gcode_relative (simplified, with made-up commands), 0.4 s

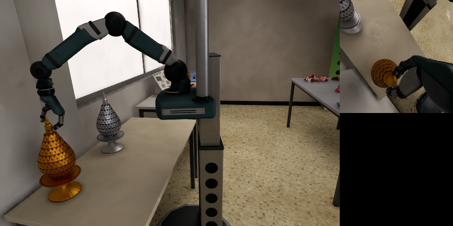R 625 215 370, 61 2 -79, -79 -2 -61, 38, tips 15 20 124, 24 73 125, 6 73 125. Base. Camera -9 1052 677, 10 -94 -31, -99 -8 -6

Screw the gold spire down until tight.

G91 G1 X0.8 Y-0.8 Z0.0 A-0.1 B-0.1 C7.5 S35.8
M100 (thumb) 0.1 -3.3 0.1
M100 (index) 0.0 -1.8 0.1
M100 (middle) 0.0 -1.9 0.0
